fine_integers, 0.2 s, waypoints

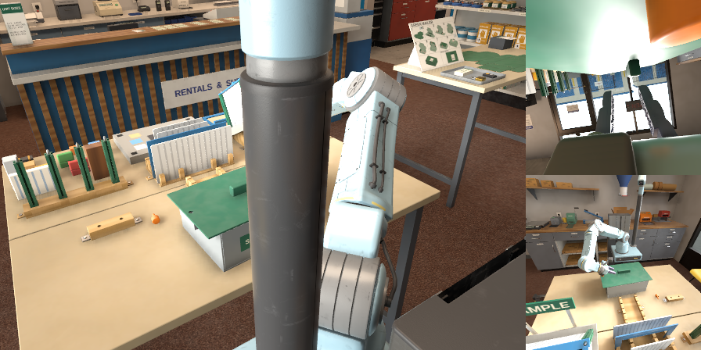R 576 -193 173, -7 86 -51, -100 -8 -1, 32. Base. Camera -238 309 661, 74 -45 -50, -53 -85 -3
57572,-19266,17283,-16705,15306,9389,3244,0,0,0

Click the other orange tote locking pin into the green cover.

58532,-16191,16988,-18586,15103,9265,3245,0,5,0
